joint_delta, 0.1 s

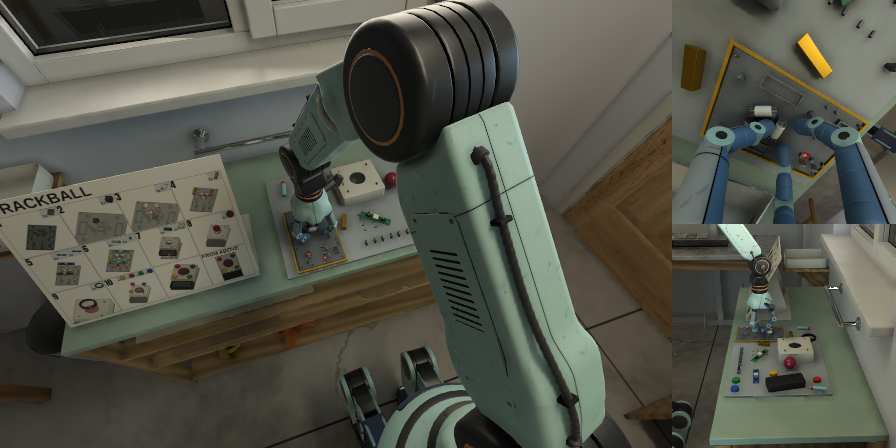R joints -14 32 103 -5 34 -162, 452 122 38, -1 0 -100, -100 1 1, 28, tips 0 -21 146, 19 11 146, -19 12 146. Torso joints 172. Base. Head -17 57. Camera 46 189 698, 52 -16 -84, -30 -95 0

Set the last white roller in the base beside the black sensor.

R500492501501506500501t500497501i501500500m500499501 B500500500
